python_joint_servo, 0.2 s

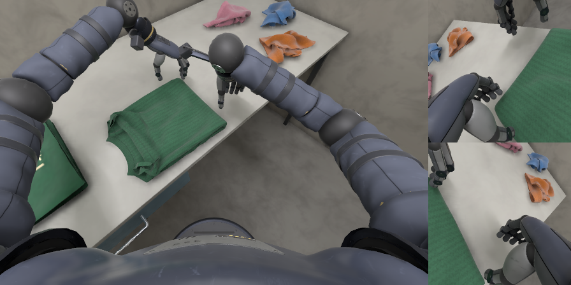R joints 59 15 -60 101 30 -111 80, 540 -36 890, -11 6 -99, 93 -34 -12, 62, tips 15 8 124, 21 85 126, 4 85 125, -13 86 122, -28 88 109. L joints 74 29 -66 65 90 -76 -42, 638 146 890, -5 12 -99, -30 94 13, 62, tips 15 -8 124, 21 -85 125, 4 -85 125, -12 -86 122, -28 -88 109. Torso joints 636. Base. Head 0 60. Camera 117 0 1331, 50 0 -87, 0 -100 0
right.servo_j([1.033, 0.259, -1.045, 1.758, 0.523, -1.933, 1.391])
right.gripper.move(0.062)
right.move_thumb(0.015, 0.008, 0.124)
right.move_index(0.021, 0.085, 0.126)
right.move_middle(0.004, 0.085, 0.125)
right.move_ring(-0.013, 0.086, 0.122)
right.move_little(-0.028, 0.088, 0.109)
left.servo_j([1.290, 0.511, -1.158, 1.131, 1.579, -1.320, -0.733])
left.gripper.move(0.062)
left.move_thumb(0.015, -0.008, 0.124)
left.move_index(0.021, -0.085, 0.125)
left.move_middle(0.004, -0.085, 0.125)
left.move_ring(-0.012, -0.086, 0.122)
left.move_little(-0.028, -0.088, 0.109)
torso.move(0.636)
base.move(0.000, 0.000, 0.000)
head.move(-0.002, 1.048)

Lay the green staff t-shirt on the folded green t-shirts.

right.servo_j([1.036, 0.244, -1.100, 1.762, 0.560, -1.994, 1.574])
right.move_thumb(0.015, 0.009, 0.125)
right.move_ring(-0.013, 0.085, 0.122)
left.servo_j([1.294, 0.465, -1.181, 1.057, 1.533, -1.287, -0.674])
left.move_index(0.021, -0.086, 0.125)
left.move_little(-0.028, -0.087, 0.109)
